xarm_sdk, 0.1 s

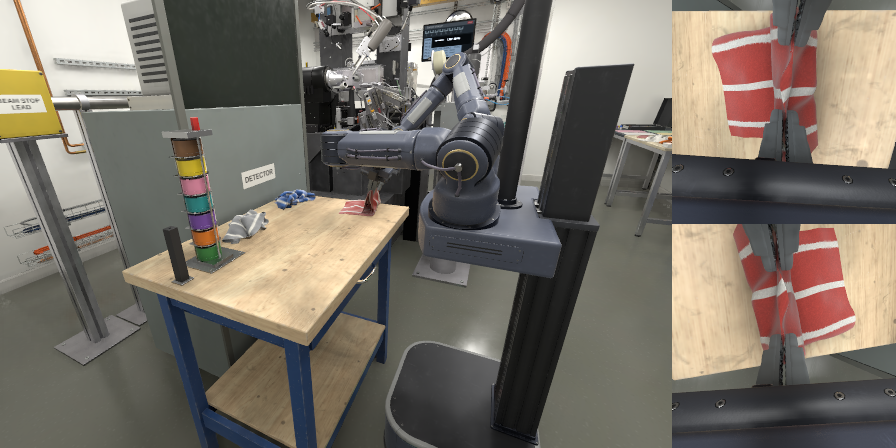R 427 -301 904, 29 29 -91, 95 0 31, 3. L 428 -218 906, 30 -20 -93, -95 0 -30, 3. Base. Camera 20 907 1247, 42 -83 -37, -90 -44 -3
right.set_servo_cartesian([427.3, -301.1, 904.1, 161.3, -16.2, 95.6])
right.set_gripper_position(23)
left.set_servo_cartesian([427.8, -217.6, 905.7, -162.1, -10.9, -93.3])
left.set_gripper_position(24)
base.move(0.0, 0.0, 0.0)

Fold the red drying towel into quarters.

right.set_servo_cartesian([406.1, -302.2, 887.0, 158.6, -16.0, 95.8])
right.set_gripper_position(14)
left.set_servo_cartesian([406.9, -217.9, 888.7, -159.3, -10.2, -93.9])
left.set_gripper_position(11)
